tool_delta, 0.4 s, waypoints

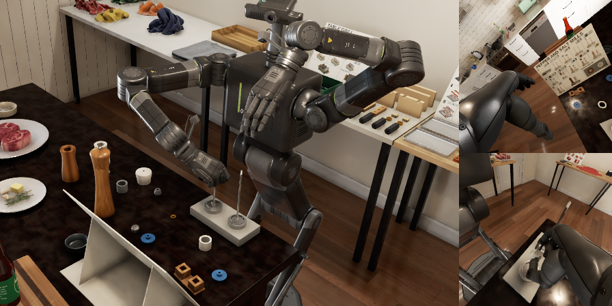R 16 911 1325, 19 90 38, 90 0 -45, 9, tips 17 30 107, 18 63 109, 7 45 66, -10 42 58, -21 41 53. L 113 566 1082, 0 100 0, 68 0 73, 96, tips 15 12 123, 21 -106 124, 4 -106 125, -13 -107 122, -28 -104 102. Base. Camera 1056, 3 52 85, 100 -7 0

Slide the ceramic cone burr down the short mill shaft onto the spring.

R470499565500500500496t500501499i501495498m500500500r500500500l500500500 L500500500500500500500 B500500500
